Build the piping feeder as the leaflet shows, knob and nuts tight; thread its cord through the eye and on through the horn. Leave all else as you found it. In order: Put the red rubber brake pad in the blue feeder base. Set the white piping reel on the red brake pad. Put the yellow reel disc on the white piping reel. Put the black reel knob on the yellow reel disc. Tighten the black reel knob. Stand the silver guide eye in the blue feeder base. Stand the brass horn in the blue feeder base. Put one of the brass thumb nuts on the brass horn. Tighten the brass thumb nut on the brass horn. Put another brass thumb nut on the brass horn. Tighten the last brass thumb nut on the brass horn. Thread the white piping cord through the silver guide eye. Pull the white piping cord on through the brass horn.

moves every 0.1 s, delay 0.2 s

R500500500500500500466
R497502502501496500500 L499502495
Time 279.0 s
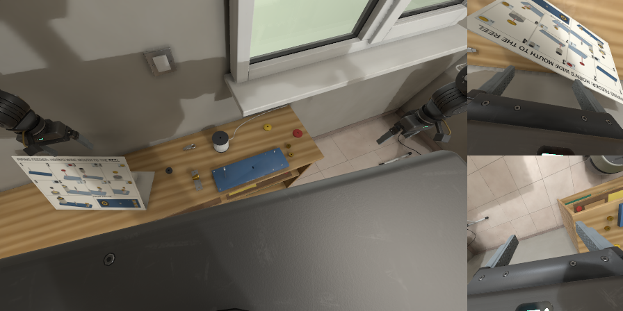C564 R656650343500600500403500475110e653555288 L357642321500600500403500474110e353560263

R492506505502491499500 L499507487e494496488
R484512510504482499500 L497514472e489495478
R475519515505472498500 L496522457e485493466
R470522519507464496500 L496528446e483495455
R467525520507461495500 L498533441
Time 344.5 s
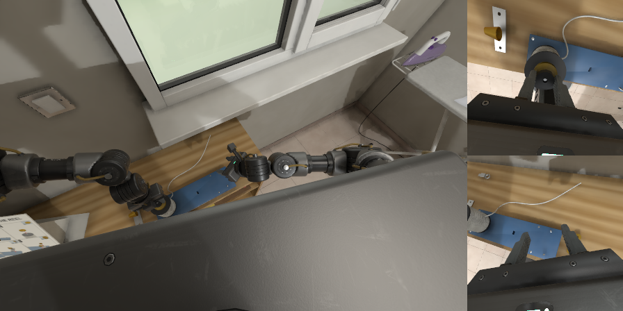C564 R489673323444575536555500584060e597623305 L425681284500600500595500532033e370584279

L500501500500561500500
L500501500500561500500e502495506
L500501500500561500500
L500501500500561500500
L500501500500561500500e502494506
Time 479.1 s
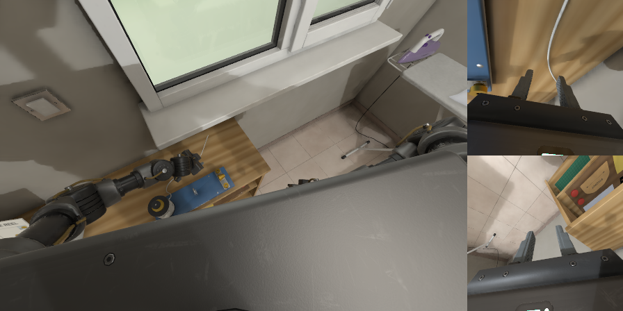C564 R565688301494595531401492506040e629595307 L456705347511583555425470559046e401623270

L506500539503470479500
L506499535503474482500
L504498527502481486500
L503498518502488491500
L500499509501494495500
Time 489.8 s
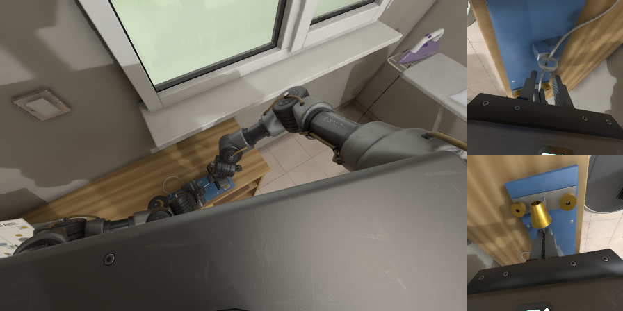C564 R477701314471596505551519416003e544599334 L465701308513581558455453576031e392628249

L500501500
L500500500500500500470
hold
hold
hold
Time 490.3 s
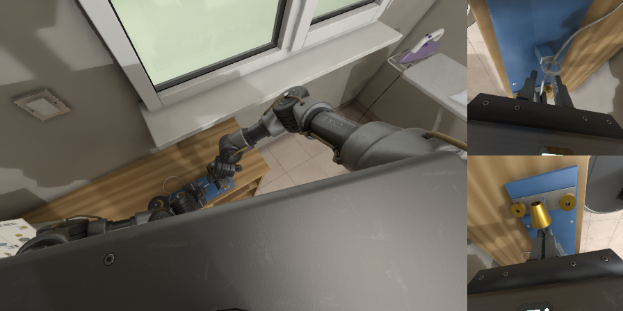C564 R477701314471596505551519416003e544599334 L465702308513581558455453576025e392628248

hold
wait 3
R500500500500500500521
hold
hold
hold
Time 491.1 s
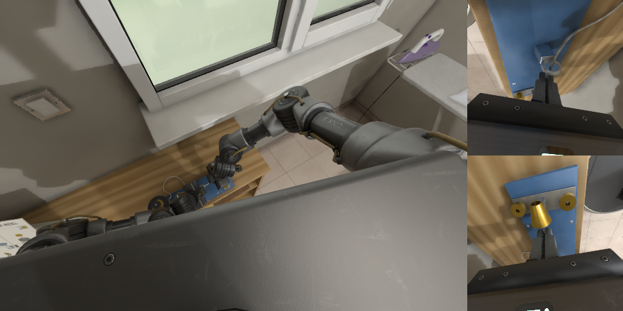C564 R477701314471596505551519416003e544599334 L465702308513581558455453576003e392628248

hold
hold
R501497500
R502491500e500492505
R503482500500500500512
R504475499
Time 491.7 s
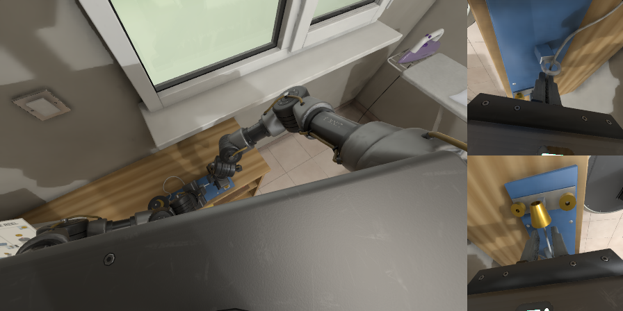C564 R477699313471596505551519416024e544598335 L465702308513581558455453576003e392628248

R504474500
R503480499
R502488500
hold
R500498500
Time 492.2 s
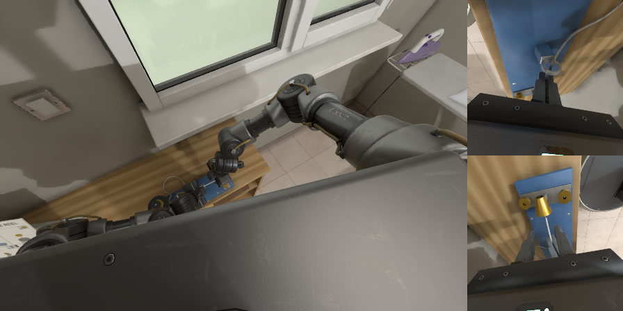C564 R478690313471596505551519416036e545592338 L465702308513581558455453576003e392628248

hold
hold
R507499505497500500500 L503500502502500497500
R516499510495500500500 L507499504504500494500
R529498518491500501500e534489510 L512499507503500494500
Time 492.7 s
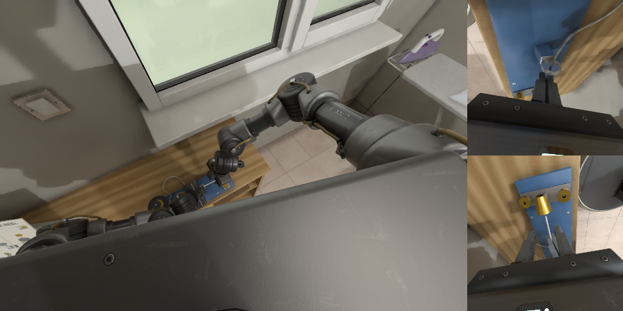C564 R479689313472596504551518416036e546591339 L465702308514580558454453576003e392628248

R536498521489499501500 L517499510
R539501524490499501500 L519499511
R534504521492499501500 L520500511
R526507515 L519500510
R517506509498500500500 L518499510
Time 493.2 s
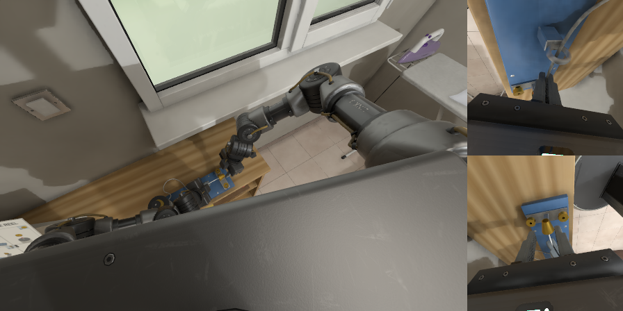C564 R493689323471595490552507415036e563587342 L472702312518578560452454574003e397630250

R509505504 L516499509e515503511
L514499508
L509500505
L504500502
hold
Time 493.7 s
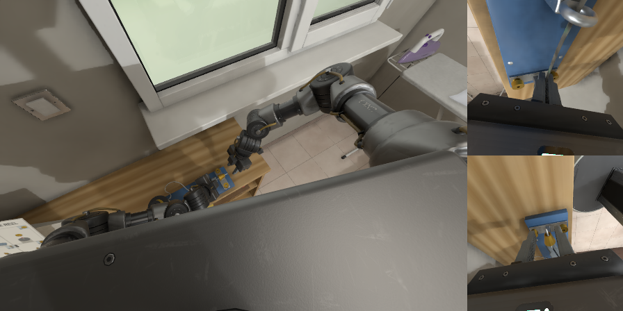C564 R498691326471595488552505414036e567587342 L479701316518578560452454574003e403632254

hold
hold
R496505499500500500488
R493512497
R489519494
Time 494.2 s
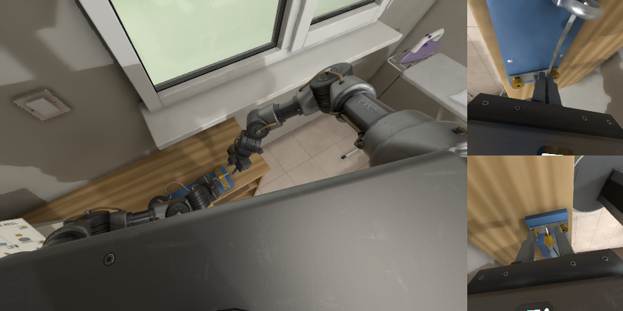C564 R498692326471595488552505414036e567587342 L479701317518578560452454574003e404632254

R488522493e484515493
R489519494
R492515495
R496509497
hold
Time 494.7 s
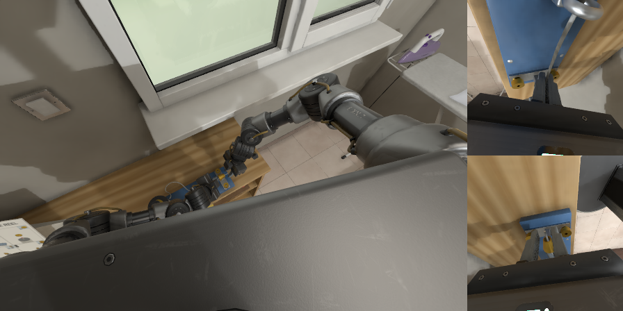C564 R493700323471595488552505415024e561594339 L479701317518578560452454574003e404632254

hold
hold
R500500500500500500477
hold
hold
hold
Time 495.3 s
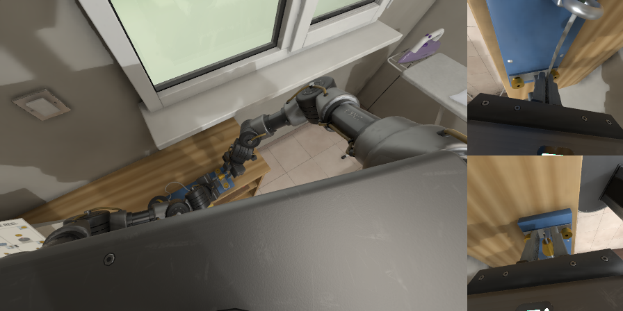C564 R493701323471595488552505415017e560595339 L479701317518578560452454574003e404632254

hold
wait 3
L500500500500500500523
hold
hold
hold
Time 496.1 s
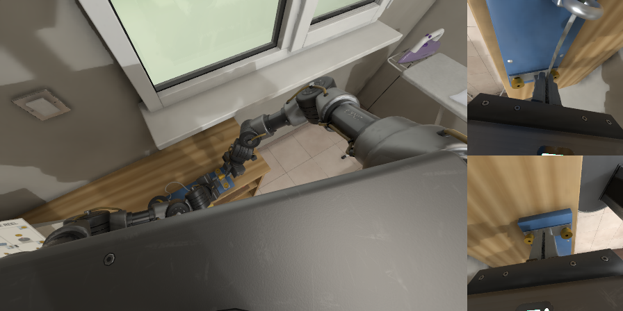C564 R493701323471595488552505415002e560595339 L479702317518578560452454574016e403632254

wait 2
R504500502 L499495498
R511500506 L498488495
R519500511 L497478490
R525500514 L496470487
R527501516 L496469487
